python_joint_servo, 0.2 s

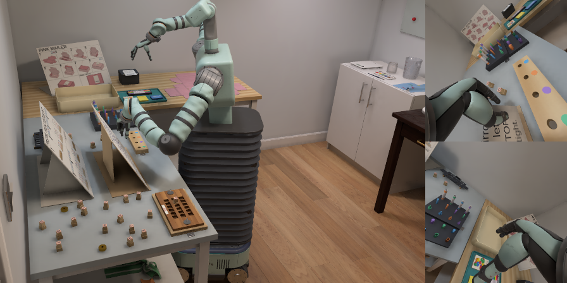R joints 77 121 -67 129 -106 59 -160, 403 -397 303, 0 0 -100, 100 0 0, 81, tips 13 -10 103, 18 89 104, 3 90 105. L joints 32 43 -34 119 73 -84 32, 432 120 79, -2 0 -100, -67 74 1, 10, tips 13 -23 104, 13 -56 105, 5 -36 62. Torso joints 250. Base. Camera 129 1964 970, -6 -90 -44, -100 4 5
right.servo_j([1.342, 2.105, -1.172, 2.248, -1.846, 1.027, -2.786])
right.gripper.move(0.081)
right.move_thumb(0.013, -0.010, 0.103)
right.move_index(0.018, 0.089, 0.104)
right.move_middle(0.003, 0.090, 0.105)
left.servo_j([0.558, 0.750, -0.588, 2.072, 1.266, -1.474, 0.565])
left.gripper.move(0.010)
left.move_thumb(0.013, -0.023, 0.104)
left.move_index(0.013, -0.056, 0.105)
left.move_middle(0.005, -0.036, 0.062)
torso.move(0.250)
base.move(0.000, 0.000, 0.000)

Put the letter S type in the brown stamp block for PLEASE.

right.servo_j([1.342, 2.106, -1.173, 2.248, -1.844, 1.025, -2.787])
left.servo_j([0.655, 0.592, -0.634, 1.954, 1.092, -1.558, 0.798])
left.gripper.move(0.011)
left.move_thumb(0.013, -0.022, 0.105)
left.move_index(0.013, -0.055, 0.105)
